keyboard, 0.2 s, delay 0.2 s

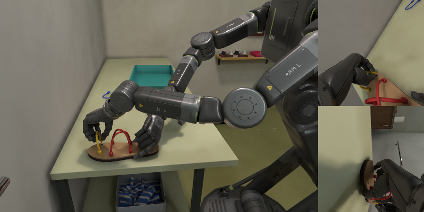R -76 441 594, -75 64 -13, 17 0 -98, 47, tips 14 6 125, 14 89 126, 7 45 63, -10 43 56, -22 41 51. L -197 402 610, -11 99 5, 88 13 -46, 2, tips 15 -39 123, 21 -58 125, 4 -56 125, -13 -52 122, -28 -54 109. Base. Camera 454, 0 42 91, 100 -1 0

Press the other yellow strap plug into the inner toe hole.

R> x15 L> d1 f3 w1 k4 j2 x2
